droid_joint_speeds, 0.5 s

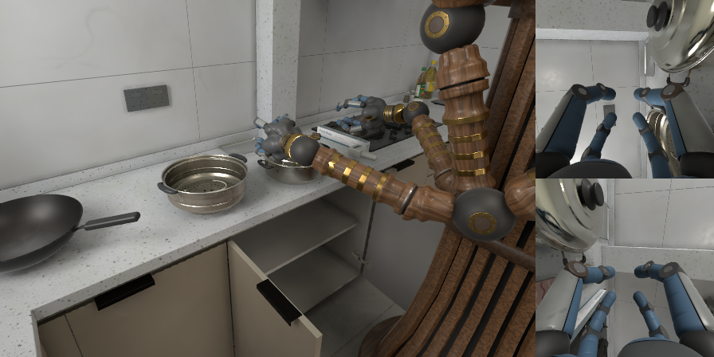R joints 92 -25 41 135 71 -55 -3, -118 -676 1060, 16 -96 -21, -67 -26 69, 54, tips 0 -37 179, 37 0 179, 0 37 179, -37 0 179. L joints -62 36 -12 66 69 -39 -15, 259 -684 1060, -29 -94 -15, -65 31 -70, 52, tips 0 36 179, 36 0 179, 0 -36 179, -36 0 179. Torso joints 427. Camera 894 141 1433, -54 -70 -47, -79 61 0

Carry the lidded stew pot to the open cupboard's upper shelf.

[0.00, 0.00, 0.00, 0.00, 0.00, 0.00, 0.00, 0.72, 0.000, 0.000, 0.000, 0.000, 0.000, 0.000, 0.000, 0.000, 0.000, 0.000, 0.000, 0.000, 0.00, 0.00, 0.01, 0.00, 0.00, 0.00, 0.00, 0.73, 0.000, 0.000, 0.000, 0.000, 0.000, 0.000, 0.000, 0.000, 0.000, 0.000, 0.000, 0.000, -0.088]
